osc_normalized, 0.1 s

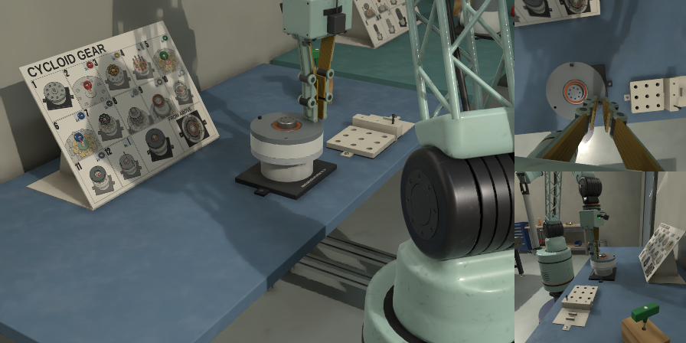R -187 -562 139, 0 0 -100, -99 -11 0, 14. Base. Camera 691 471 653, -52 -73 -44, -81 58 -2

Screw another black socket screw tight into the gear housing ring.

[0.000, 0.000, 0.000, 0.001, -0.001, 0.240, 0.84, 0.000, 0.000, 0.000]
